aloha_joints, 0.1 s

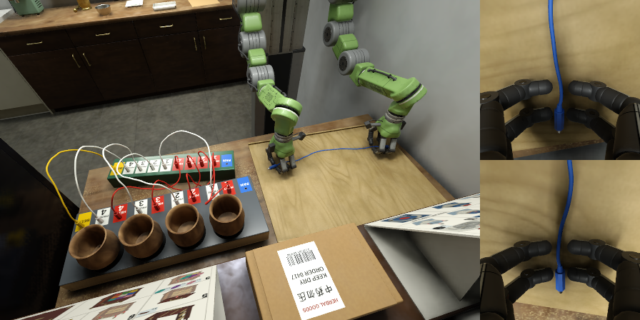R joints -1 17 35 55 51 -135 36, 587 -191 865, 0 0 -100, 96 26 0, 16, tips 19 -16 130, 18 16 130, -18 16 130, -18 -16 130. L joints 2 11 48 46 47 -131 32, 580 213 865, 0 0 -100, -97 23 0, 16, tips 18 16 130, 18 -16 130, -18 -16 130, -18 16 130. Torso joints 716. Base. Camera 1123 -414 1544, -66 9 -75, 18 98 -4
[0.032, 0.184, 0.833, 0.798, 0.827, -2.278, 0.564, 0.13, 0.018, 0.016, 0.130, 0.018, -0.016, 0.130, -0.018, -0.016, 0.130, -0.018, 0.016, 0.130, -0.013, 0.290, 0.612, 0.958, 0.887, -2.364, 0.632, 0.13, 0.019, -0.016, 0.130, 0.018, 0.016, 0.130, -0.018, 0.016, 0.130, -0.018, -0.016, 0.130, 0.716, 0.000, 0.000, 0.000]

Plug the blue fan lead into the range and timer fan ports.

[0.033, 0.185, 0.830, 0.797, 0.825, -2.276, 0.563, 0.11, 0.018, 0.014, 0.130, 0.018, -0.014, 0.130, -0.018, -0.014, 0.130, -0.018, 0.014, 0.130, -0.013, 0.292, 0.610, 0.957, 0.885, -2.362, 0.630, 0.10, 0.019, -0.013, 0.130, 0.018, 0.014, 0.130, -0.018, 0.014, 0.130, -0.018, -0.014, 0.130, 0.716, 0.000, 0.000, 0.000]
